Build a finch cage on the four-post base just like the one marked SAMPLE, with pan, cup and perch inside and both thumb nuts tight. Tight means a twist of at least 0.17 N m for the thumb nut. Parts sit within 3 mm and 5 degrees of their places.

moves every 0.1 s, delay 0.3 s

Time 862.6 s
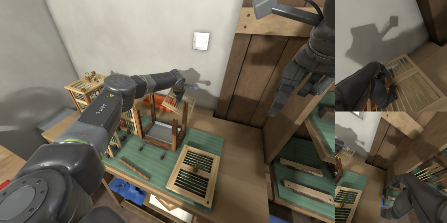C539 R562546314492600500568506573066t515505624i524585625m506589625r490540567l478539560e603518240 L516619428488599506462501407007t518468607i518437607m506455563r490458556l478458551e460557345 E537537

R501495496500507506500t500509500i500495500m500489500 L501457498t499492496i501506498r500499500
R501495496500508506500t500508500i500497500m500495500 L501456499
R502494496500507506500t500503500m500497500 L501457498
R502494496500507506500t500499500 L500457497
R502495496500507506500t500505499i499496499m500496499r500500499l501500499 L500457496500501500500
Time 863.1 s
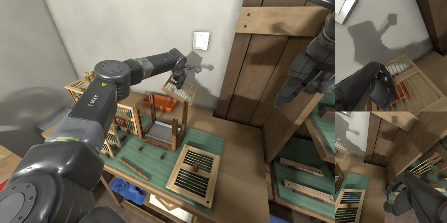C539 R562543313481598501576514564032t515522624i524568625m506570625r490540567l478539560e603515238 L516597428489599506463501407007t518468607i518437608m506455563r490457556l478458551e459545344 E537537

R502495496500507506500t500502500i500499500m500499500l501500500 L502458491501503499500
R502495496500507506500t500505499i500498499m500498499 L504461484501506498500e489482495
R501495497500507506500t500499500i500502500m500501500 L505468477502509496500
R501494496500507506500t500499500e500496497 L506478471503511494500
R501494496500507506500e499493494 L506488467503512493500
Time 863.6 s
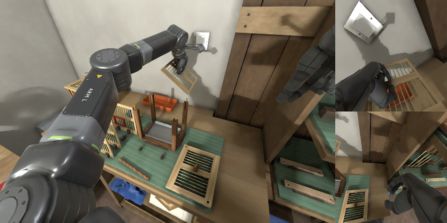C539 R563541312471595504581523554022t515528624i523564625m506565625r490540566l479539559e603515237 L517575427489599507461502408007t516467606i518436608m506455563r490457556l478458551e460537342 E537537

R501494496500507506500e499493494 L506493467502512493500
R502496496500507506500e500496496 L507496467502512494500
R503495497500507506500e501498497 L508496467502513493500
R503495496500508507500 L508497467502513493500
R502495496500507506500 L507497468502513493500
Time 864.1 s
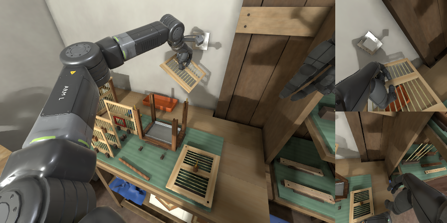C539 R563539311461592509585532543023t515527624i523566625m506566625r490540566l479539560e604513235 L520565413501599512445511417007t516467606i518436608m506455563r490457556l478458551e444534340 E537537

R501495496500507506500 L507497467503513494500
R501495496500507506500 L507497467503513494500
R501495496500507506500 L507497468502512493500
R501495496499507506500 L507497469502512493500
R501495496499507506500 L507497468502513493500
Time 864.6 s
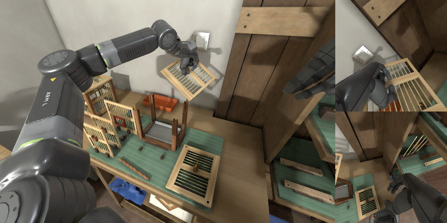C539 R564536311453587514585541531023t515527624i523566625m506566625r490540566l479539560e605513233 L524564397515598516429522433007t516467606i518436608m506455563r490457556l478458551e431538338 E537537

R501495496500507506500 L507497468503513494500
R502495496500507506500 L507497468503513494500
R502495496500507506500 L507496468503513493500
R501495496500507506500 L507497468502512493500e490503495
R501495497500506505500 L507497468502512494500
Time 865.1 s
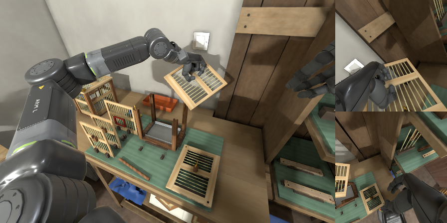C539 R564534310445581521583552519023t515527624i523566625m506566625r490540566l479539560e606513232 L529563379532594515419535454007t516467606i518436608m506455563r490457556l478458551e421544335 E537537

R501496497500504504500 L507496468502513494500t502493496
L507497469502513493500
L507497469503513493500
L507497469503513494500
L507497468503512494500
